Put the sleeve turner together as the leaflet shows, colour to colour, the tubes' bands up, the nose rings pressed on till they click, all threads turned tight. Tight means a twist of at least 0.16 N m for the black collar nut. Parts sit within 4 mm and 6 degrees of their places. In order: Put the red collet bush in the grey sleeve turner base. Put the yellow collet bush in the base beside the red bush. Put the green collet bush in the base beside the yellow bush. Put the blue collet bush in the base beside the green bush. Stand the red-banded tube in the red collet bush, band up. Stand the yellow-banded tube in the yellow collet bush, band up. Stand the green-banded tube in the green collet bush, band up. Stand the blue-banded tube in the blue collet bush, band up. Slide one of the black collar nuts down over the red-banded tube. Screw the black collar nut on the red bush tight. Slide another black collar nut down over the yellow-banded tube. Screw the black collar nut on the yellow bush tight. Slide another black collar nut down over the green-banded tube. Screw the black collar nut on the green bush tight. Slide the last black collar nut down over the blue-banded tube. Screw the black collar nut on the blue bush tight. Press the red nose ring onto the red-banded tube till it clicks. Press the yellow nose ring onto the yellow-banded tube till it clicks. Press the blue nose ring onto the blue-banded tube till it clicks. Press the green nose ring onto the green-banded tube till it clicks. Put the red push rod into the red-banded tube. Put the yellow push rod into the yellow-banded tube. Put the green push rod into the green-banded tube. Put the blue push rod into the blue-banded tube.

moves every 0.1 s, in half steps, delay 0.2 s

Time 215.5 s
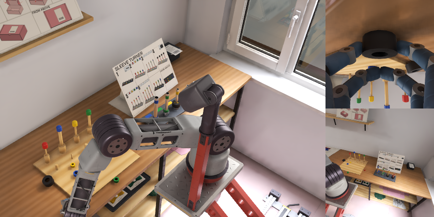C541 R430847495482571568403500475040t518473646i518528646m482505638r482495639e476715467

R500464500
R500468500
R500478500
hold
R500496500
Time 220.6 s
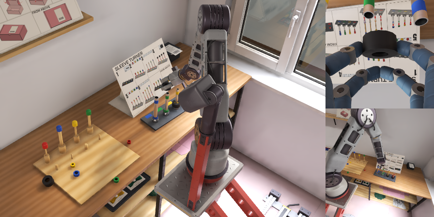C541 R528794645452572550428501430040t518473646i518529646m482505640r482495640e561664572

hold
R502504501
hold
hold
hold
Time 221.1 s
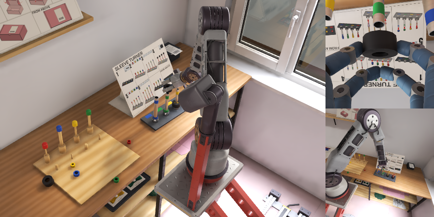C541 R530799648451571551429501430040t518473646i518529646m482505640r482495640e562668578

R500510500
R498518500
R499524502
R499524502
R500526502
R500528500
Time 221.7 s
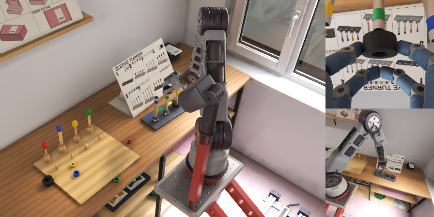C541 R530803648451571551428501430040t518473646i518529646m482505640r482495640e562670580

R502528500
R500524500
R500520500
R500518500
hold
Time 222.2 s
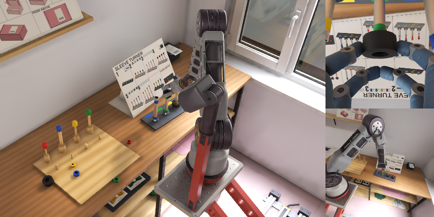C541 R530810648451571551428501430040t518473646i518529646m482505640r482495640e562675585

Rt500532487i500453476r500519488
hold
hold
R500518500
R498536500
R498556500
